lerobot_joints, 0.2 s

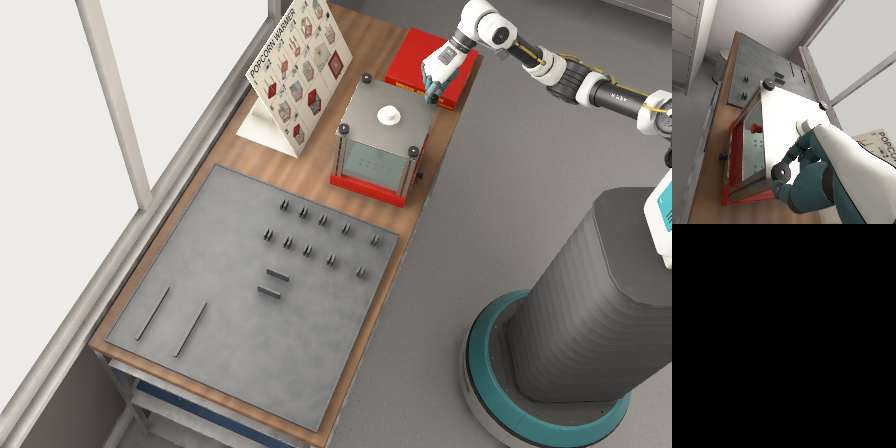R joints 37 51 95 74 -94 -25, 512 -425 241, 2 2 -100, 79 61 3, 7, tips 14 38 124, 14 73 125, 6 45 62, -10 43 56, -22 41 51. Torso joints 342. Base. Camera 940 754 1583, -10 -51 -86, -100 5 8
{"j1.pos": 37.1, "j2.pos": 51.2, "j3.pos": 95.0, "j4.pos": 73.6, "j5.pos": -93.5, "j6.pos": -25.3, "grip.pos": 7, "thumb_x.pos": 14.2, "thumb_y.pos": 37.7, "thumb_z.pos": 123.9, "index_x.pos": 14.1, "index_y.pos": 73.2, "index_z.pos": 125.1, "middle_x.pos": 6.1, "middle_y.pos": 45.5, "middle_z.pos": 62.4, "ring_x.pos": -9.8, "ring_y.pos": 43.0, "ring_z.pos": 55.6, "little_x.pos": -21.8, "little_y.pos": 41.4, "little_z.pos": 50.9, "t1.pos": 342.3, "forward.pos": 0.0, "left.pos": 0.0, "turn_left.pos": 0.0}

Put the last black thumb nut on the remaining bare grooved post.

{"j1.pos": 37.1, "j2.pos": 51.2, "j3.pos": 95.0, "j4.pos": 73.6, "j5.pos": -93.7, "j6.pos": -25.2, "grip.pos": 8, "thumb_x.pos": 14.3, "thumb_y.pos": 36.0, "thumb_z.pos": 124.0, "index_x.pos": 14.1, "index_y.pos": 74.8, "index_z.pos": 125.2, "middle_x.pos": 6.2, "middle_y.pos": 45.5, "middle_z.pos": 62.3, "ring_x.pos": -10.0, "ring_y.pos": 42.4, "ring_z.pos": 56.0, "little_x.pos": -21.3, "little_y.pos": 41.1, "little_z.pos": 51.4, "t1.pos": 342.2, "forward.pos": -0.2, "left.pos": -0.1, "turn_left.pos": 0.0}
